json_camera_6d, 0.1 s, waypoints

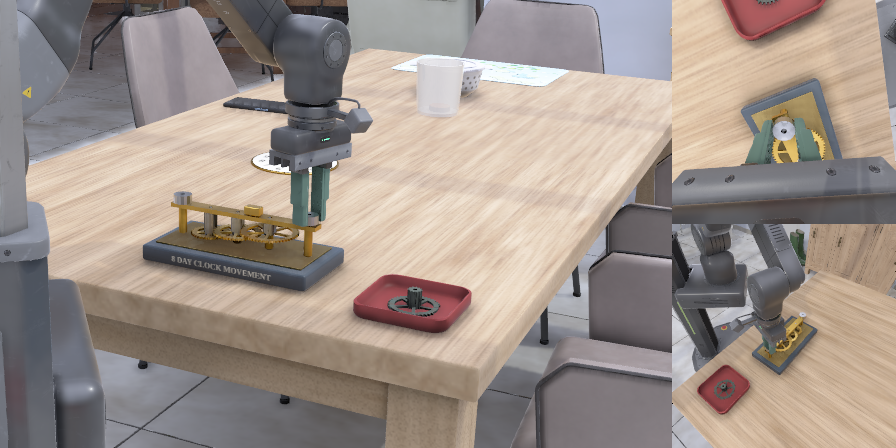R -36 -14 1496, -4 95 31, -66 21 -72, 25. Base. Camera 1301, 4 -95 -31
{"arm": {"position": [-0.036, -0.014, 1.496], "rotation": [0.750, 0.229, -0.620, -0.660, 0.208, -0.721], "gripper": 0.025}, "base": [0.000, 0.000, 0.000]}

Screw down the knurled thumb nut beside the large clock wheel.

{"arm": {"position": [-0.036, -0.014, 1.496], "rotation": [0.360, 0.301, -0.883, -0.932, 0.078, -0.354], "gripper": 0.019}, "base": [0.000, 0.000, 0.000]}
